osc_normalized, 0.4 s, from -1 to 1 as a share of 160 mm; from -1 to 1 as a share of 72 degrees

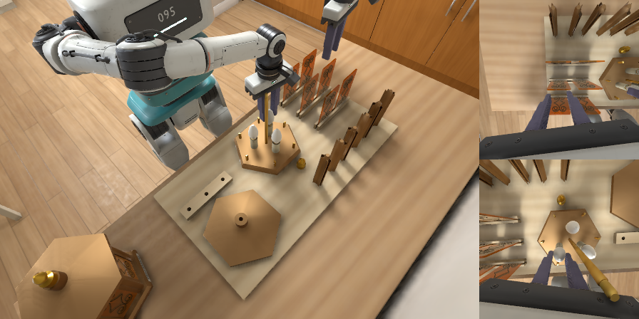R 368 133 128, 0 0 -100, -16 -99 0, 31. L 373 405 211, 0 0 -100, 18 -98 0, 40. Base. Camera 763 -265 781, -43 29 -85, 66 75 -8

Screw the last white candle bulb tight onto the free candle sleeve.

[0.014, 0.023, -0.001, 0.001, 0.002, -0.673, 0.58, 0.000, 0.000, 0.000, 0.000, 0.000, 0.000, 0.37, 0.000, 0.000, 0.000]
